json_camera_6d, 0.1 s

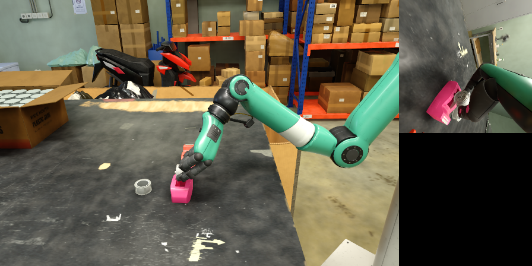R -46 100 803, -64 59 49, -12 56 -82, 25, tips 22 26 153, 23 87 155, 9 56 80. Camera 508, -4 -91 -42
{"arm": {"position": [-0.046, 0.100, 0.803], "rotation": [0.760, 0.581, 0.291, -0.115, 0.561, -0.820], "gripper": 0.025, "thumb": [0.022, 0.026, 0.153], "index": [0.023, 0.087, 0.155], "middle": [0.009, 0.056, 0.080]}}

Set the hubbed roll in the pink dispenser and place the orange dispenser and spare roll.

{"arm": {"position": [-0.046, 0.109, 0.807], "rotation": [0.759, 0.580, 0.295, -0.109, 0.561, -0.821], "gripper": 0.010, "thumb": [0.022, 0.032, 0.152], "index": [0.024, 0.080, 0.154], "middle": [0.009, 0.056, 0.079]}}
